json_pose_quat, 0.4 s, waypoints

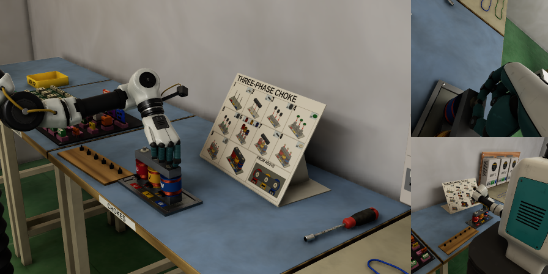R 469 -470 101, 0 0 -100, -14 -99 0, 0, tips 18 35 106, 19 55 108, 7 45 62, -10 42 56, -22 42 50. Base. Camera -216 -1544 663, 56 75 -35, 80 -60 -1
{"arm": {"position": [0.469, -0.470, 0.101], "rotation": [0.002, -0.997, 0.071, -0.001], "gripper": 0.000, "thumb": [0.018, 0.035, 0.106], "index": [0.019, 0.055, 0.108], "middle": [0.007, 0.045, 0.062], "ring": [-0.010, 0.042, 0.056], "little": [-0.022, 0.042, 0.050]}, "base": [0.000, 0.000, 0.000]}

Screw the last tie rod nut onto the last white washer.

{"arm": {"position": [0.470, -0.467, 0.100], "rotation": [0.000, -0.913, 0.408, 0.003], "thumb": [0.019, 0.041, 0.103], "index": [0.020, 0.050, 0.105], "middle": [0.007, 0.045, 0.063], "ring": [-0.010, 0.043, 0.056]}}
